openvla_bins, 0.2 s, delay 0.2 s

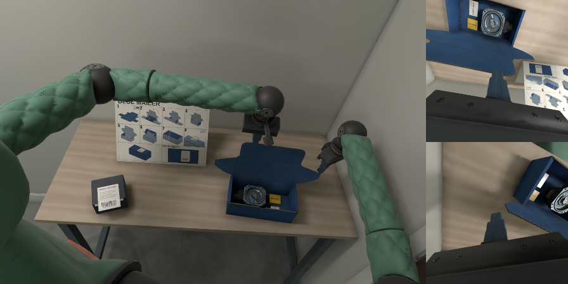R 413 105 1099, -20 64 74, -85 26 -45, 0. L 146 -4 985, -5 52 85, -99 -14 3, 0. Base. Camera 1882, 7 -66 -75

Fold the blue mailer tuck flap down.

128 128 128 128 128 128 0 127 135 123 128 128 128 0 128 128 128
